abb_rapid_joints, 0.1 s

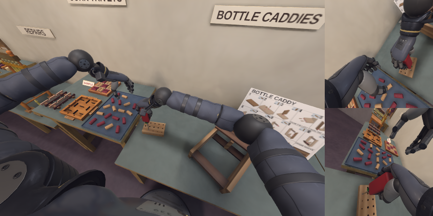R joints 76 -6 -87 78 69 -51 14, 452 252 199, -2 7 -100, 30 95 6, 31, tips -7 23 120, 22 65 124, 5 73 125, -12 72 122, -27 68 109. L joints 86 87 -77 115 94 -61 0, 470 359 313, 0 -1 -100, -88 48 0, 59, tips 15 -10 124, 21 -83 125, 4 -83 125, -13 -83 121, -27 -86 109. Torso joints 762. Base. Head 20 47. Camera 123 26 673, 64 23 -73, 34 -94 0
T_ROB_R: MoveAbsJ [76.2,-6.1,-87.4,78.2,68.6,-51.3,14.4], vmax, fine, tool0;
T_ROB_R: g_MoveTo 31.2;
T_ROB_R: Set_thumb [-7.1,23.0,120.5];
T_ROB_R: Set_index [22.2,65.2,123.8];
T_ROB_R: Set_middle [5.3,73.2,124.6];
T_ROB_R: Set_ring [-12.0,71.9,121.8];
T_ROB_R: Set_little [-27.4,68.3,109.4];
T_ROB_L: MoveAbsJ [85.9,86.8,-77.4,115.0,94.1,-60.7,-0.5], vmax, fine, tool0;
T_ROB_L: g_MoveTo 58.5;
T_ROB_L: Set_thumb [15.4,-9.7,124.2];
T_ROB_L: Set_index [21.2,-83.2,125.3];
T_ROB_L: Set_middle [3.7,-83.2,125.3];
T_ROB_L: Set_ring [-13.0,-83.4,121.3];
T_ROB_L: Set_little [-27.4,-85.8,109.5];
Set_torso [761.8];
Set_base [0.0,0.0,0.0];
Set_head [19.8,47.0];

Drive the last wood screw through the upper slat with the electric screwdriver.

T_ROB_R: MoveAbsJ [75.6,-6.1,-87.8,77.5,68.9,-51.1,13.8], vmax, fine, tool0;
T_ROB_R: g_MoveTo 16.6;
T_ROB_R: Set_thumb [8.0,55.0,112.5];
T_ROB_R: Set_index [20.9,51.1,118.8];
T_ROB_R: Set_middle [5.4,58.8,119.9];
T_ROB_R: Set_ring [-11.3,70.0,121.2];
T_ROB_R: Set_little [-27.3,68.8,109.4];
T_ROB_L: MoveAbsJ [85.9,86.6,-77.4,114.7,94.2,-60.8,-0.6], vmax, fine, tool0;
T_ROB_L: g_MoveTo 58.7;
T_ROB_L: Set_thumb [15.5,-9.2,124.2];
T_ROB_L: Set_index [21.1,-83.4,125.3];
T_ROB_L: Set_middle [3.8,-83.9,125.3];
T_ROB_L: Set_ring [-13.0,-84.2,121.3];
T_ROB_L: Set_little [-27.9,-86.0,108.8];
